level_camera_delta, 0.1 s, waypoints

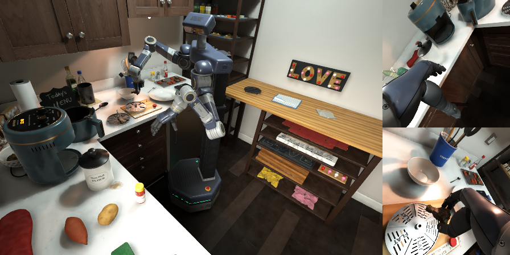R -393 671 1468, 0 100 2, -7 -2 100, 38, tips 15 19 124, 24 70 126, 6 72 125, -10 43 56, -22 42 51. L -110 607 859, 0 100 0, 97 0 25, 96, tips 15 12 123, 21 -106 124, 4 -106 125, -13 -107 122, -28 -104 102. Base. Camera 818, 3 56 83, 100 -5 0

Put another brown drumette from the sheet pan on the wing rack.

R491500469499492500486t501510499i499496499m500494498r500500500l500500500 L500500500500500500500 B500500500
